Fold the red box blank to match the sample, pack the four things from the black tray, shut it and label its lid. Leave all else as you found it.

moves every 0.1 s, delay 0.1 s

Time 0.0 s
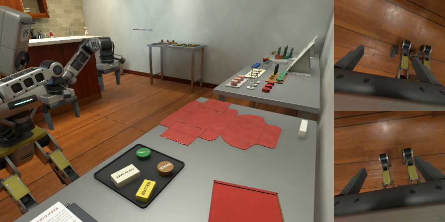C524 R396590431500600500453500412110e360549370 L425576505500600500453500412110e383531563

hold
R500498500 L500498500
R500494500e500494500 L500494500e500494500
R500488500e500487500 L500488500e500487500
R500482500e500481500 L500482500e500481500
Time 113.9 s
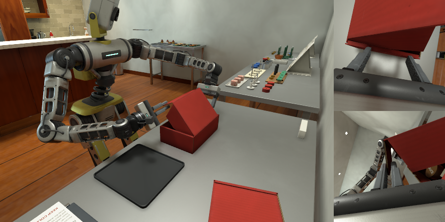C524 R500577448576483563547582466025e387594421 L544601484470586459419500559081e523552568

hold
R499501497499500500503
R486501486495497501500
R474500476488495501508
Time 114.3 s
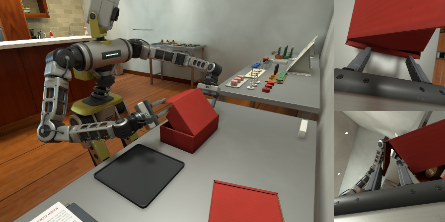C524 R499577447576483563547581465034e387594421 L544601484470586459419500559081e523552568

R479492480478490501500
R492483491470486502508
R499479495466485502500
R499479494466485502509
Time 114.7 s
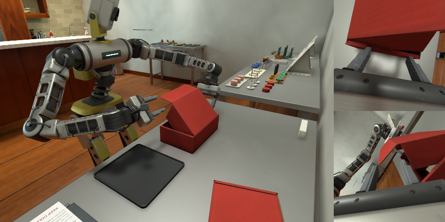C524 R492572441565509575552567447050e385584409 L544601484470586459419500559081e523552568

R500479492466485503500
R501480492465485503505
R506482497465485502500
R514484504466484502500
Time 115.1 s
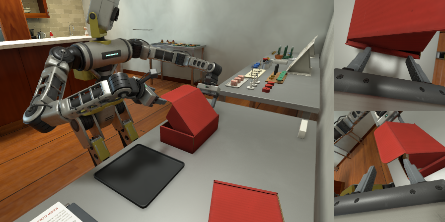C524 R492564438547550573564537433064e398567398 L544601484470586459419500559081e523552568

R527488516466484502500
R538492527467485502500
R543496537474489502500e564463525
R544499543483493501500
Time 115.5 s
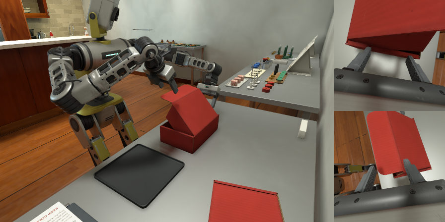C524 R504559446531581549578508438064e423551399 L544601484470586459419500559081e523552568

R543501548491497500500
R539503548
R524502531
R509502512
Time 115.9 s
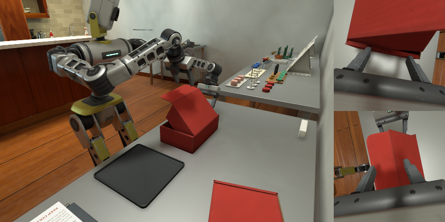C524 R520559465528588540581501442064e444541414 L544601484470586458419500559081e523552568

hold
hold
hold
hold
R502501499
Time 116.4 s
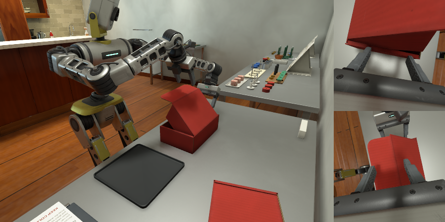C524 R521559466529587540581501441064e446541416 L544601484470586459419500559081e523552568

hold
R502501499
hold
hold
hold
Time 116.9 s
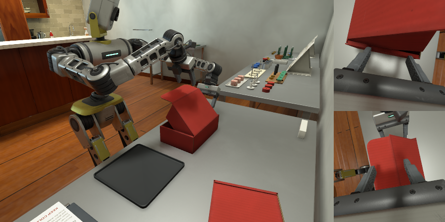C524 R522560466529587541581501441064e446541416 L544601484470586459419500559081e523552568

R499508501
R497516502500499500500
R495520503
R496519503499499499500
